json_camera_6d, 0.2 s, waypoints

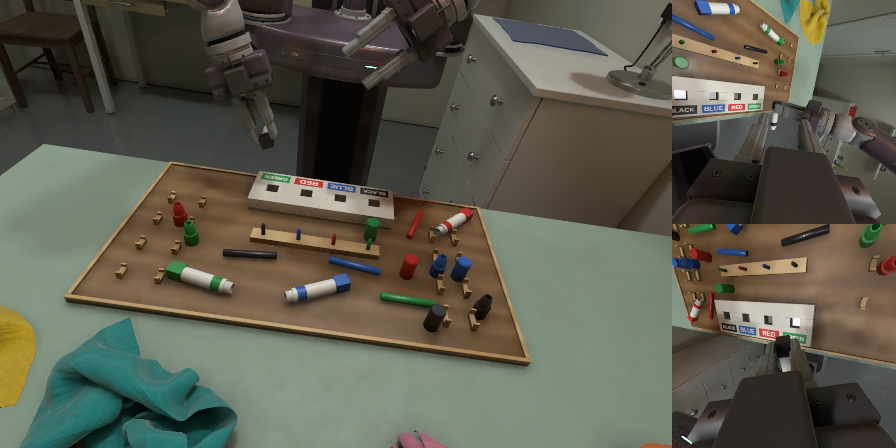R -125 -158 646, 26 80 55, -96 26 8, 20. L 37 -233 547, -81 53 25, -58 -66 -47, 43. Base. Camera 465, 12 -74 -66
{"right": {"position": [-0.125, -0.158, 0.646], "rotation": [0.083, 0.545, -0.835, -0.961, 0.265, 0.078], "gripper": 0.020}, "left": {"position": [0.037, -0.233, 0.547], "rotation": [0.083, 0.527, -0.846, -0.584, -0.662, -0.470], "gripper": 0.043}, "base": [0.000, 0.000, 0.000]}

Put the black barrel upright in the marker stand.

{"right": {"position": [-0.110, -0.164, 0.626], "rotation": [-0.332, 0.615, -0.715, -0.870, 0.093, 0.484], "gripper": 0.000}, "left": {"position": [0.030, -0.229, 0.549], "rotation": [0.086, 0.526, -0.846, -0.569, -0.671, -0.475], "gripper": 0.043}, "base": [0.000, 0.000, 0.000]}
